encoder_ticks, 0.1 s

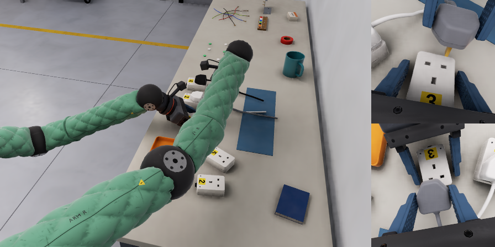R joints 84 -9 -68 32 -93 107 -117, 948 187 931, -36 13 -92, 35 94 0, 49. L joints 36 32 -28 106 -147 68 17, 913 209 866, 76 -27 -59, -34 -94 0, 72. Torso joints 580. Camera 401 -530 1613, 40 65 -65, 85 -52 1
3007,1947,1271,2410,994,3270,714,49,2463,2410,1726,3253,374,2817,2237,72,580

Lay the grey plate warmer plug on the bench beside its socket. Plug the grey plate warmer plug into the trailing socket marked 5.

2996,1989,1273,2457,995,3261,743,39,2461,2415,1728,3264,377,2823,2241,72,580
